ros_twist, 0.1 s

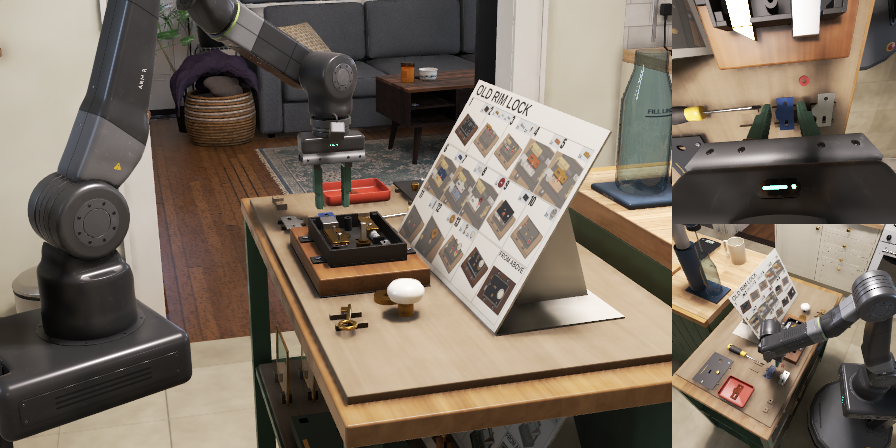R 511 -39 65, -1 0 -100, -91 42 0, 37. Base. Camera -429 -1302 542, 57 76 -31, 80 -61 -2

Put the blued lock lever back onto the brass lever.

twist: {linear: {x: 0.001, y: 0.001, z: -0.080}, angular: {x: 0.00, y: 0.00, z: 0.00}}
gripper: {position: 0.037}
cmd_vel: {linear: {x: 0.000, y: 0.000}, angular: {z: 0.00}}
